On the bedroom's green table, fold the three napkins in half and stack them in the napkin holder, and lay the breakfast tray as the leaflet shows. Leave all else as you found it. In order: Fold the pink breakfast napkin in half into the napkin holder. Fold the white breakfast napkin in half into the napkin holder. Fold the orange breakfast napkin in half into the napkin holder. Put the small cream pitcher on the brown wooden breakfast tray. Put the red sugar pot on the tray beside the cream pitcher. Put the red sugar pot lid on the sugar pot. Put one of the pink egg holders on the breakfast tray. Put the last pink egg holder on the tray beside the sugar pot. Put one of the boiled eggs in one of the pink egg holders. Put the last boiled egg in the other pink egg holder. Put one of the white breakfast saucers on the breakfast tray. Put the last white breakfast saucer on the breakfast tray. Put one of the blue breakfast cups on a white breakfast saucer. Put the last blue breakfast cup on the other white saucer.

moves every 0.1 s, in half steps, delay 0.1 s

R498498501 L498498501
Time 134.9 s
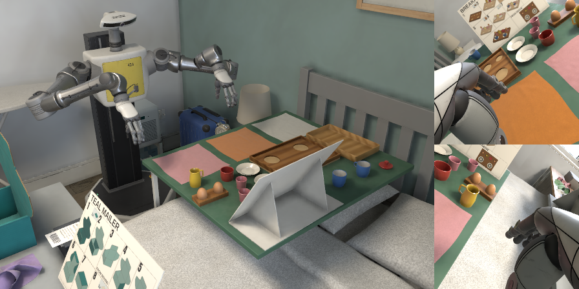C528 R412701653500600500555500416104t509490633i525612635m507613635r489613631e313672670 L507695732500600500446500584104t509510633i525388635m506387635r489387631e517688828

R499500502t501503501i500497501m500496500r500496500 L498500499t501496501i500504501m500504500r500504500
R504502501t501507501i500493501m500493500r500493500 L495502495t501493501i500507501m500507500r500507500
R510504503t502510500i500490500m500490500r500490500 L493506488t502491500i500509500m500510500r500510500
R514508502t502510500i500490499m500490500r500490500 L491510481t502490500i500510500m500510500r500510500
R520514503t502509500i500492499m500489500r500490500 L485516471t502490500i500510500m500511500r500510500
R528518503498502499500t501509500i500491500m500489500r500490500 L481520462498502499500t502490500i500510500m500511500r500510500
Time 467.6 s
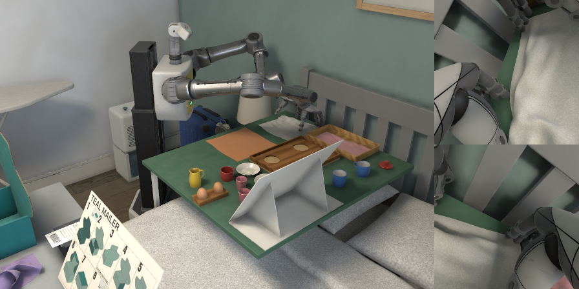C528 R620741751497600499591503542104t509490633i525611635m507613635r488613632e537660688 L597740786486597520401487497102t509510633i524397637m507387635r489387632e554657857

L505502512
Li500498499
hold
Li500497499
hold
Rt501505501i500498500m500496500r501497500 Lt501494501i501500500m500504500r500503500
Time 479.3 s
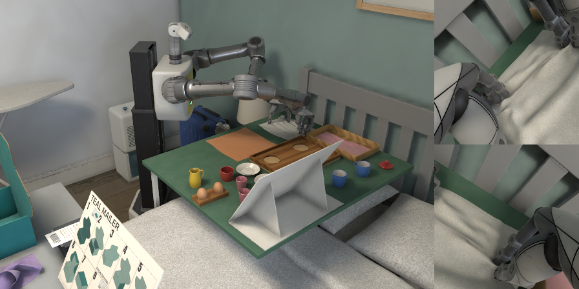C528 R609741740498600499589502545000t517541636i527553635m507553636r489551632e528657675 L584742772501600500404501473087t510501634i525398636m507398635r488397631e556662850

Rt502520493 L494504500t500496500r500504500
Rt502520493 L492504500t501480501i499511501m500507500r500506500
Rt502520493 L492504500t502464498i499520501m500513500r500505500
Rt502520493 L492504500499500504500t503457494i499523499m499517499r500504500
Rt502520493 L494506500t502462492i499522498m499514499r500505500
Rt502520493 L492506500t501478492i499525495m500518498r500508500
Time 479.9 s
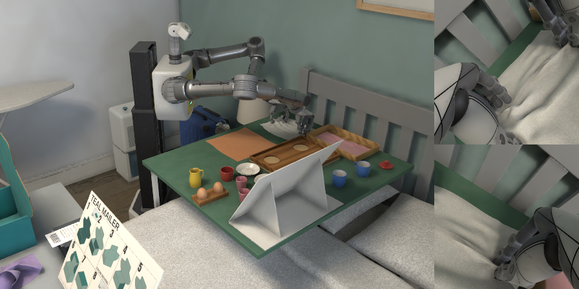C528 R609741740498600499589502545000t517541636i527553635m507553636r489551632e528657675 L583742772500600500404500473035t517463632i524412636m506412634r489404631e556662850

Rt502520493 L488504499t498496498i500521496m500515499r500510500
Rt502520493 L490504499t497504501i500512497m500509499
Rt502520493 L492500500499500502500t495516505i500495501m500496501r500502500
Rt502520493 L492500500t496518505i501493502m500496502r500506500
Rt502520493 L492500500t496521504i501488502m500492502r500503500
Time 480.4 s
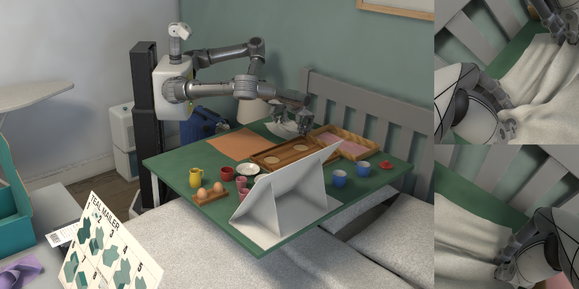C528 R609741740498600499589502545000t517541636i527553635m507553636r489551632e528657675 L581742771499600500404499473019t517462631i524429633m506425633r489415631e556662849

Rt502520493 L494502500t497518502i501485502m500489502r500499500
Rt502520493 Lt498514501i501482501m500485501r500494500
Rt502520493 L499502502i500482501m500485501
Rt502520493 Li500484500m500487500
Rt502520493 Li500489500m500491501
